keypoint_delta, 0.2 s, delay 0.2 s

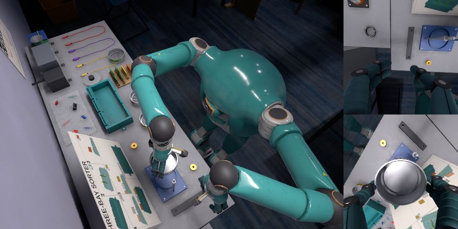R -27 777 298, -1 100 0, -29 0 -96, 94, tips 0 -57 145, 12 55 147, -12 55 147. L 131 789 171, 0 100 0, -51 0 86, 40, tips 0 29 146, 12 -28 147, -12 -28 147. Base. Camera 1007, 0 84 54, 100 0 0

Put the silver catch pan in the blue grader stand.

R503520499495500486504500514t500514500i500489500m500489500 L500500500498500504502500496t500500500i500500500m500500500
